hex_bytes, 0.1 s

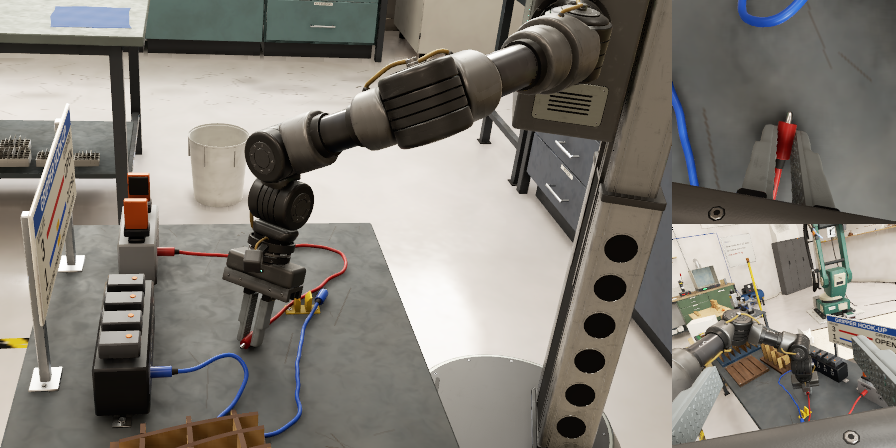R 174 236 1497, -43 7 -90, -90 -3 43, 110. L -70 752 1013, -16 94 -30, -88 0 47, 13. Camera 766, 4 48 88, 100 -8 0

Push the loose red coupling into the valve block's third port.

8008008008008008000008268047B67EE81A826FFF
